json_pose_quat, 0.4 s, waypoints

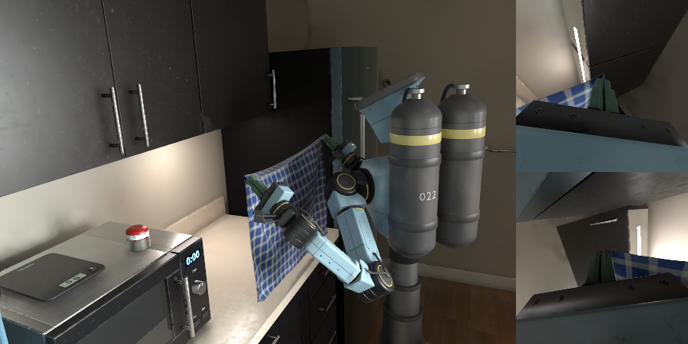R 374 117 1359, 65 44 62, 47 41 -78, 2. L -77 571 1357, 81 34 48, -26 -52 81, 2. Camera -1141 861 1678, 93 -27 -26, -30 -95 -7
{"right": {"position": [0.374, 0.117, 1.359], "rotation": [0.810, -0.379, 0.216, -0.392], "gripper": 0.002}, "left": {"position": [-0.077, 0.571, 1.357], "rotation": [0.330, 0.359, 0.363, 0.794], "gripper": 0.002}}

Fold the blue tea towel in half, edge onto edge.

{"right": {"position": [0.405, 0.150, 1.311], "rotation": [0.775, -0.429, 0.239, -0.398], "gripper": 0.000}, "left": {"position": [-0.045, 0.603, 1.307], "rotation": [0.325, 0.367, 0.396, 0.777], "gripper": 0.000}}
